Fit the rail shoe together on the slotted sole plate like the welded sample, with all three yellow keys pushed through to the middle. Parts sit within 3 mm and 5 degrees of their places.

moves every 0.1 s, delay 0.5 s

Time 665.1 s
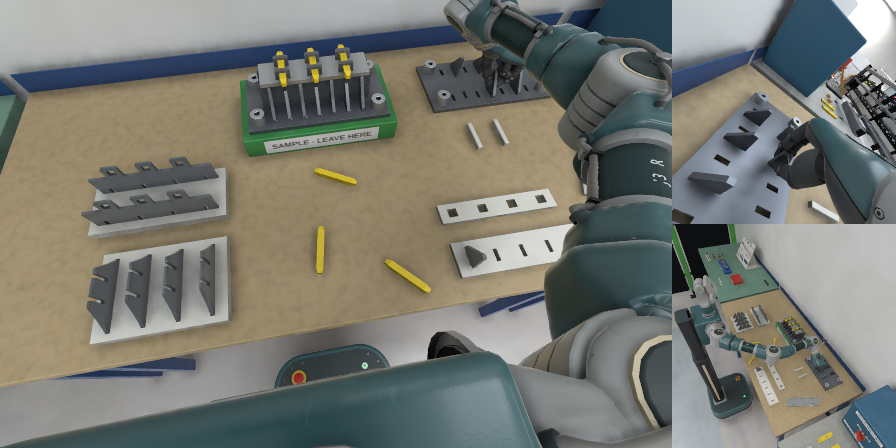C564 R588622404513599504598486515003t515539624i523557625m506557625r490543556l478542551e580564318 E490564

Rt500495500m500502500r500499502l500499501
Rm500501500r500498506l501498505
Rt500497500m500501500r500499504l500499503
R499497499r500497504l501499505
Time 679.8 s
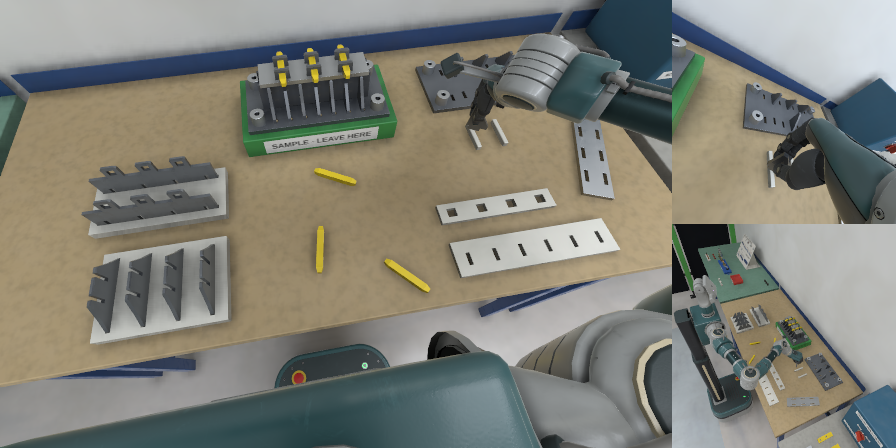C564 R569613367504600508535492593001t515538624i523554625m507554625r490543556l478542551e616553282 E490564

R502500523500521500500
R503500523500521500500
R503499523500520499500
R503500522500520499500
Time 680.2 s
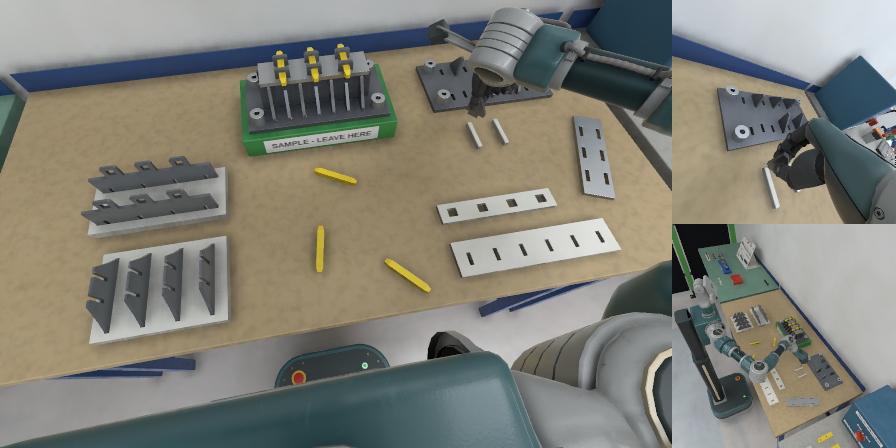C564 R571613377506600506561491579001t515538624i523554625m506554625r490543556l478542551e609554294 E490564

R503501522500520499500
R503502521500520500500
R502502518500517500500
R502503515500514499500t501516494i499493497
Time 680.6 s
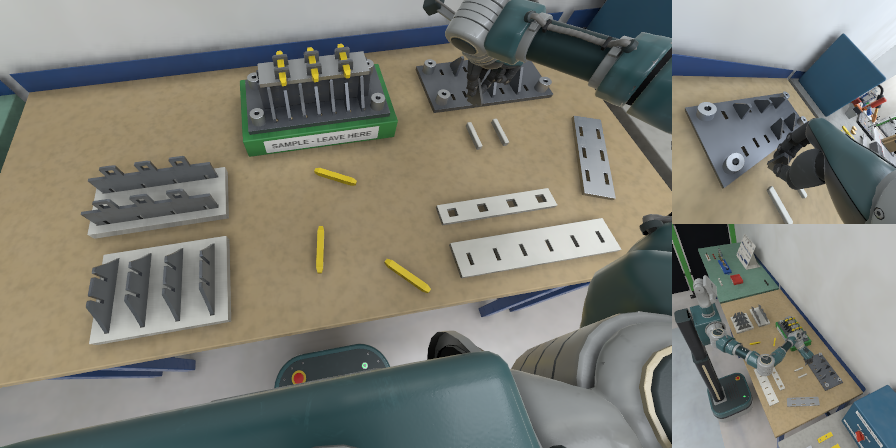C564 R572613388508600503583491555001t515538624i523554625m506554625r490543556l478542551e596556308 E490564

R502505510500510499500
R501506506501507499500e483502508
R500504502501503500500
hold
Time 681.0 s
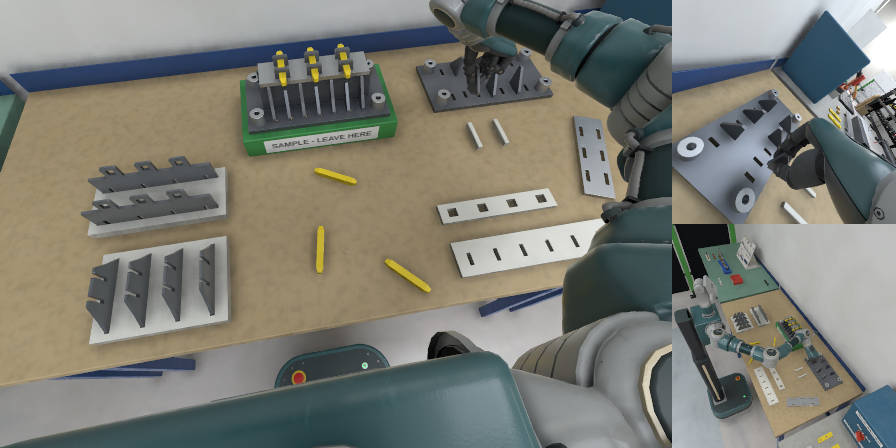C564 R574614397509600500595492530001t515538625i523554625m506554625r490543556l478542551e584558317 E490564

R499499498
hold
hold
R499500499498500499500
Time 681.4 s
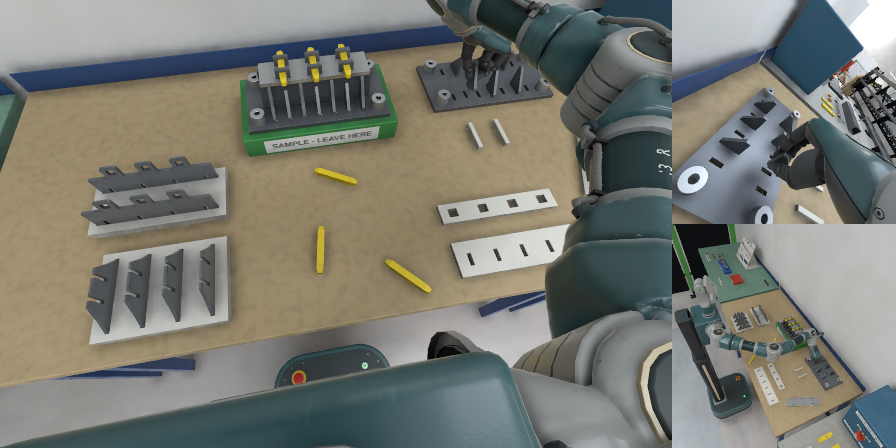C564 R575616402510600499598491517001t515538624i524554625m507554625r490543556l478542551e577559320 E490564

R498503500494500499500
R497505501491500499500
R498506501490500499500
R498506500489500499500
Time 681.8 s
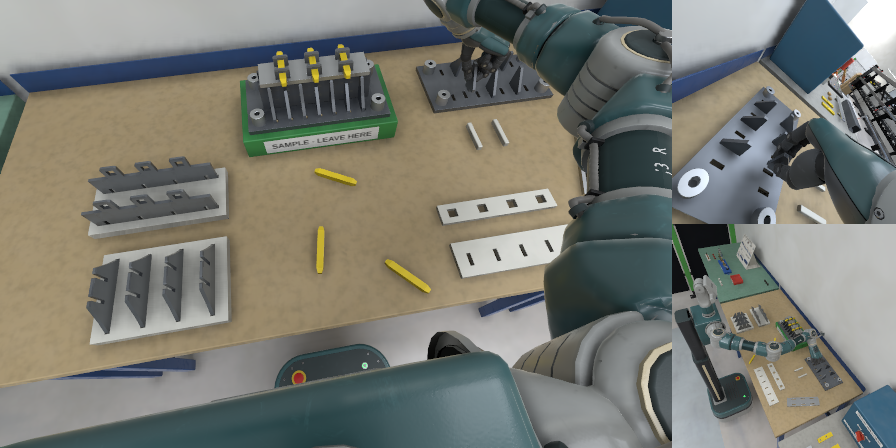C564 R575616402509600500598491518001t515538624i524554625m507554625r490543556l478542551e577559320 E490564

R498505499492501499500
R498504499496500499500
R500503498
R502502499500500500500
